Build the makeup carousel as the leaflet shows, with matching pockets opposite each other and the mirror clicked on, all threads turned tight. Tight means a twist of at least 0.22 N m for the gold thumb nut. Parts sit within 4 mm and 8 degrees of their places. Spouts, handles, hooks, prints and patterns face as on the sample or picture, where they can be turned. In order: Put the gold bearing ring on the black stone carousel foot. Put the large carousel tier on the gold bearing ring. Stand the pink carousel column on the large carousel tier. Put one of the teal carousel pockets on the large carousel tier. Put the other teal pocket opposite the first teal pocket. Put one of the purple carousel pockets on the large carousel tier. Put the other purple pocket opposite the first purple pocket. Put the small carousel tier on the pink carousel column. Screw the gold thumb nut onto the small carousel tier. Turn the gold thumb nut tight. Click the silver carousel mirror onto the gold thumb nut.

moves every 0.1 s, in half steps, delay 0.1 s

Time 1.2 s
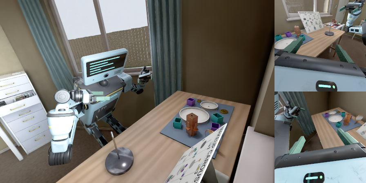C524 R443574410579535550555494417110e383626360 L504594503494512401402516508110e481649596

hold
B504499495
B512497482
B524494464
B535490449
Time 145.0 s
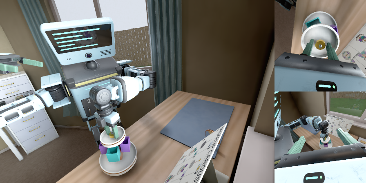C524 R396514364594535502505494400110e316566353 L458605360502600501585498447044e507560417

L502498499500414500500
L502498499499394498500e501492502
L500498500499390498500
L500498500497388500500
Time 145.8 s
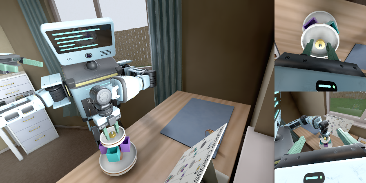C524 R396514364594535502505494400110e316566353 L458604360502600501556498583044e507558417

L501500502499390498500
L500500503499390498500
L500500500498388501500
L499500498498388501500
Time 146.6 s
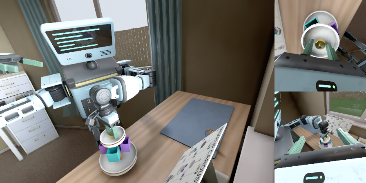C524 R396514364594535502505494400110e316566353 L458604360503600501413502550044e507558417

L500500500498388501500e500492500
L500500500499388498500
L499500498499390498500
L499502498500390500500
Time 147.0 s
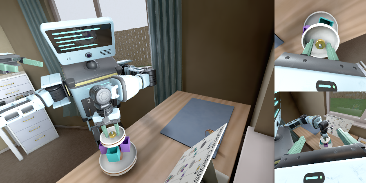C524 R396514364594535502505494400110e316566353 L458604360503600501405503470044e507557417

L500500500498388501500
L500500500499388498500
L502500499499388498500
L500500500499390498500
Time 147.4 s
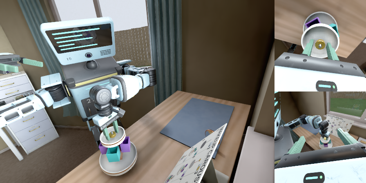C524 R396514364594535502505494400110e316566353 L458604360502600501457502410044e507556417

L500500500499390498500
L500500500500388500500
L502500499498396501500
L502500499499434498500
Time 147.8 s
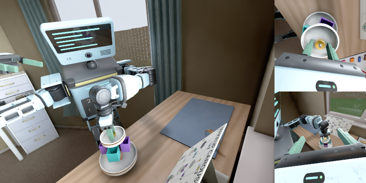C524 R396514364594535502505494400110e316566353 L458604360502600501535500406044e507556417

L500500500500476500500
L498500501500496500500
L500500500500500500460
L500500500500500500460
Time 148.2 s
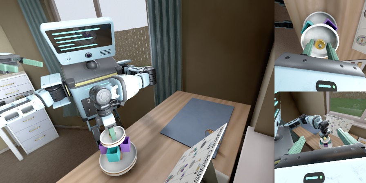C524 R396514364594535502505494400110e316566353 L458604360503600501545500411037e507556417

L500500500500500500464
hold
L500500500500508500500
L500500500500546500500
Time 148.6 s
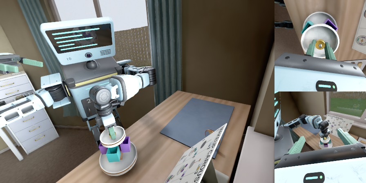C524 R396514364594535502505494400110e316566353 L458604360502600501544500410031e507556417

L500502500501588502500
L500502500501608502500
L500502500503612500500
L500502500503610500500
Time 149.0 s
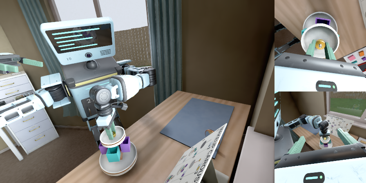C524 R396514364594535502505494400110e316566353 L458604360503600500473501404031e507556417

L500502500503610500500
L500502500503612500500
L500502500504612499500
L500502500504612499500
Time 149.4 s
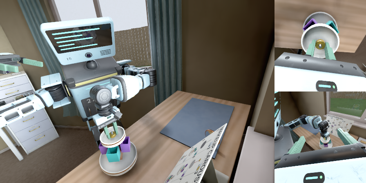C524 R396514364594535502505494400110e316566353 L458604360502600500411502454031e507557418

L500502500504612499500
L501500502503610498500
L501500502503610498500
L501500502503612498500
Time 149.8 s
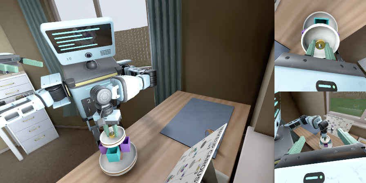C524 R396515364594535502505494400110e316566353 L458604360501600500406501534031e508558418

L501500502503612498500
L501500502503612498500
L501500502503610498500
L501500502502612499500
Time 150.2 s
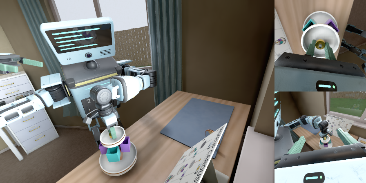C524 R396514364594535502505494400110e316566353 L458604360502600500461500592031e507559417

L501500502502612499500
L501500502502610499500
L501500502502610499500
L503500500503612498500
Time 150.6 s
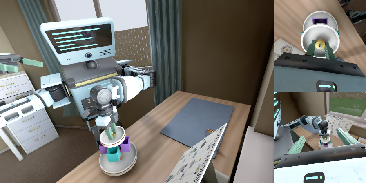C524 R396514364594535502505494400110e316566353 L458604360501600500541499591031e508559417

L503500500503612498500
L503500500503612498500
L502500499503612498500
L502500499503612498500
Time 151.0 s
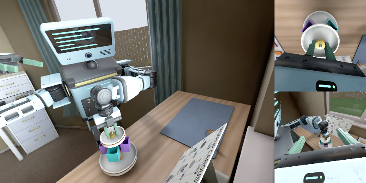C524 R396514364594535502505494400110e316566353 L458605360501600500595499532031e507559417

L502500499503610498500
L502500499502610496500
L502500499500604497500
L502500499500566497500
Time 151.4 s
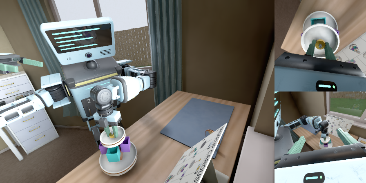C524 R396514364594535502505494400110e316566353 L458605360501600501589499454031e507560417

L502500499500524497500
hold
hold
L502500499500500497513
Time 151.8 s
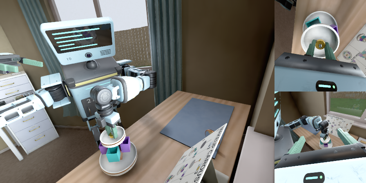C524 R396514364594535502505494400110e316566353 L458605360501600501583499445031e507560417

hold
hold
hold
L498500501500492500500
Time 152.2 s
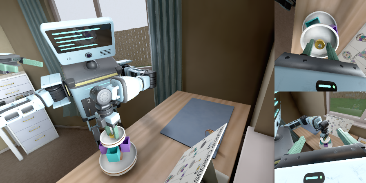C524 R396514364594535502505494400110e316566353 L458605360502600501583499445044e507559417

L498500501500454500500
L500500500499412498500
L500500500499394498500
L501500502500390500500
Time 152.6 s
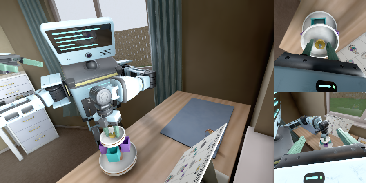C524 R396514364594535502505494400110e316566353 L458605360503600501600497494044e507559417

L501500502498388501500e504492502
L500500500497388500500
L500500500499388498500
L500500500500390500500
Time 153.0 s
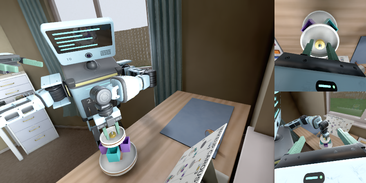C524 R396514364594535502505494400110e316566353 L458605360503600501572497570044e507558417

L500500500498390501500
L500500500497388500500
L498500501499388498500
L498500501500390500500
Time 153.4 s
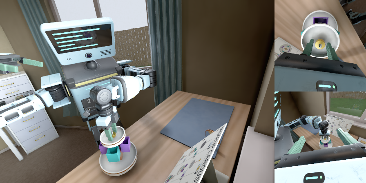C524 R396514364594535502505494400110e316566353 L458605360503600501498499600044e507558417

L500500500498390501500
L500500500497388500500
L500500500499388498500
L498500501500390500500
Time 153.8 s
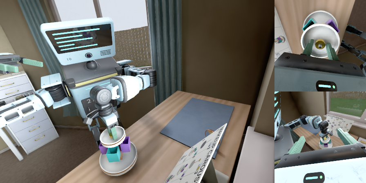C524 R396514364594535502505494400110e316566353 L458605360502600501425501566044e507558417

L500500500500390500500
L500500500499388498500
L499500498499388498500
L499500498497390500500
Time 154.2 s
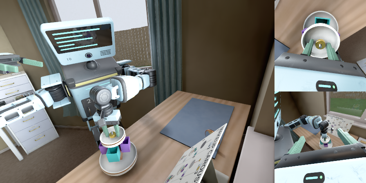C524 R396514364594535502505494400110e316566353 L458605360503600501400503491044e507557417

L500500500497388500500
L500500500500388500500
L500500500500388500500
L500500500499388498500
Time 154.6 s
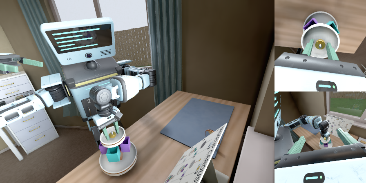C524 R396514364594535502505494400110e316566353 L458605360502600501440502420044e507557417

L500500500499390498500
L500500500497390500500
L502500499497390500500e501490502
L502500499500396500500
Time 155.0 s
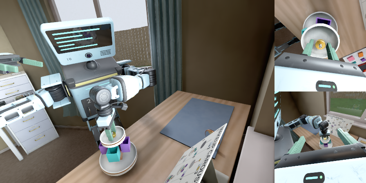C524 R396514364594535502505494400110e316566353 L458605360503600500516500401044e507556417

L500500500500434500500
L498500501500474500500
hold
L500498500500500500460
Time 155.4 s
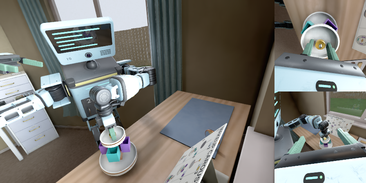C524 R396514364594535502505494400110e316566353 L458604360503600501545500411044e507555417

L500500500500502500460
L500500500500502500460
L500500500500500500469
L500500500500508500500
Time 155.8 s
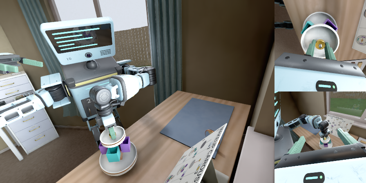C524 R396514364594535502505494400110e316566353 L458604360503600501545500411031e507555417

L500502500501546502500
L500502500501586502500
L500502500503606500500
L500502500503610500500
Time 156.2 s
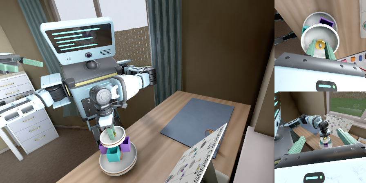C524 R396514364594535502505494400110e316566353 L458604360503600500494500400031e507556417

L498502501503612500500
L498502501503612500500
L498502501504612499500
L498502501504612499500
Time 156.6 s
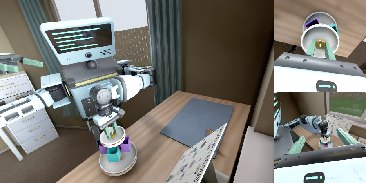C524 R396514364594535502505494400110e316566353 L458604360502600499422501437031e508557418

L500502503504610499500
L500502503504612499500
L500502503505612497500
L500502503505612497500
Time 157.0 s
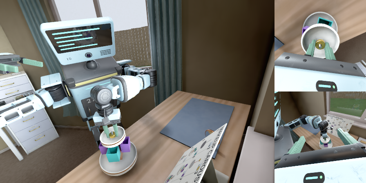C524 R396514364594535502505494400110e316566353 L458605360501600500401501514031e508558418

L501502502503610498500
L501502502503612498500
L501502502503612498500
L501502502503612498500
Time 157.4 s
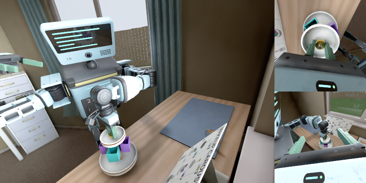C524 R396514364594535502505494400110e316566353 L458605360501600501443500582031e507558417

L501502502502610499500
L501502502502610499500
L501502502502612499500
L503502500502612499500
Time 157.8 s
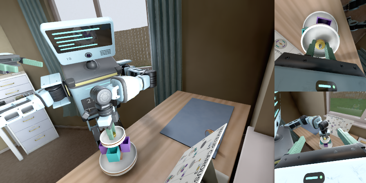C524 R396514364594535502505494400110e316566353 L458605360501600500521499598031e507559417

L503502500502612499500
L503502500502610499500
L503502500502610499500
L503502500503610498500
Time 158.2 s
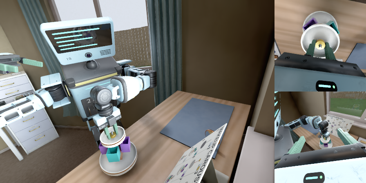C524 R396514364594535502505494400110e316566353 L458605360501600500586499551031e508559417

L502502499503612498500
L502502499503612498500
L502502499502612499500
L502502499500604497500
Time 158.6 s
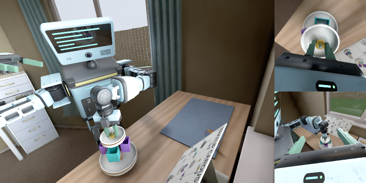C524 R396514364594535502505494400110e316566353 L458605360501600501596499471031e507560417

L502502499500566497500
hold
L502502499500504497500
hold
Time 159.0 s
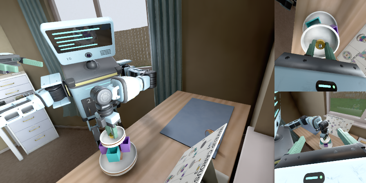C524 R396514364594535502505494400110e316566353 L458605360501600501583499445031e507560417

hold
L502502499500498497513
hold
hold
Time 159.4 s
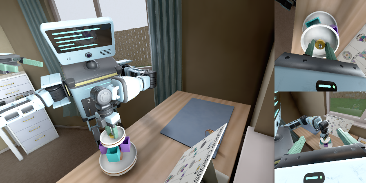C524 R396514364594535502505494400110e316566353 L458605360502600501584499445044e507560417

hold
L498498501500494500500
L498498501500458500500
L500498500500416500500
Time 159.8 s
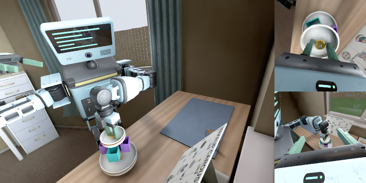C524 R396514364594535502505494400110e316566353 L458605360502600501590498456044e507559417

L500500500499398498500
L501500502499394498500
L501500502500394500500
L500500500498394501500
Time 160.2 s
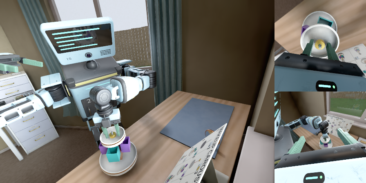C524 R396514364594535502505494400110e316566353 L458605360503600501595497531044e507559417

L500500500497394500500e500492500
L500500500499394498500
L498500501500394500500
L498502501498394501500
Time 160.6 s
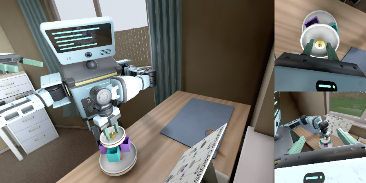C524 R396514364594535502505494400110e316566353 L458605360503600501545498589044e507558417

L500500500497394500500
L501500502499394498500
L500500500499394498500
L500500500500394500500
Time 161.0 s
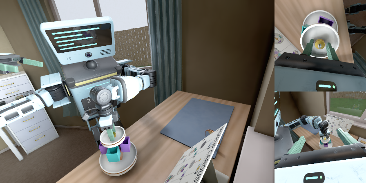C524 R396514364594535502505494400110e316566353 L458605360503600501469500595044e507558417

L500500500498394501500
L500500500497394500500
L498500501499394498500
L497500500499394498500
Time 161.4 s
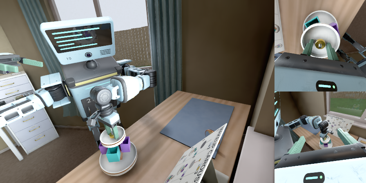C524 R396514364594535502505494400110e316566353 L458605360502600501411502545044e507558417

L499500498499394498500e501494502
L500500500498394501500
L500500500498394501500
L500498500499394498500
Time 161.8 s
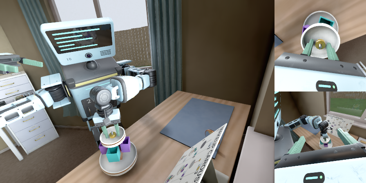C524 R396514364594535502505494400110e316566353 L458605360502600501405502469044e507558417

L500500500499394498500
L499500498500400500500
L500500500500436500500
L500500500
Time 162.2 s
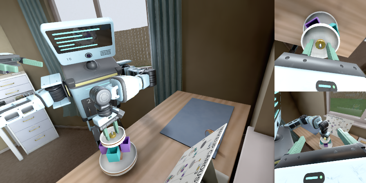C524 R396514364594535502505494400110e316566353 L458605360502600501444502417044e507557417

hold
L500500500500500500460
L500500500500500500460
L500500500500500500460
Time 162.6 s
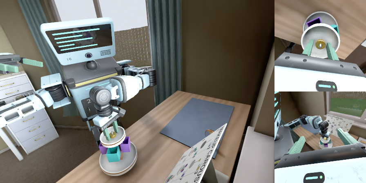C524 R396514364594535502505494400110e316566353 L458605360503600501445502416031e507557417

L500500500500500500469
L500500500500508500500
L500500500500546500500
L500502500501586502500
